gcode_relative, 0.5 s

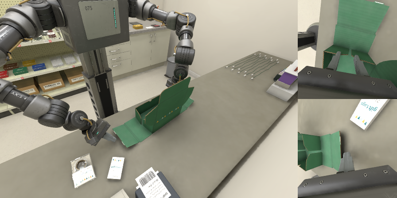R 516 -253 30, 34 50 -80, 11 -86 -50, 0. L 547 164 83, -10 0 -99, 99 -6 -10, 42. Camera 883 -397 630, -52 54 -66, 69 72 4

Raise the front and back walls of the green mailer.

T1 G91 G1 X7.2 Y17.4 Z-3.5 A1.1 B0.0 C1.0 S0.0
T2 G91 G1 X0.1 Y0.1 Z-0.7 A-0.2 B0.0 C0.0 S46.5
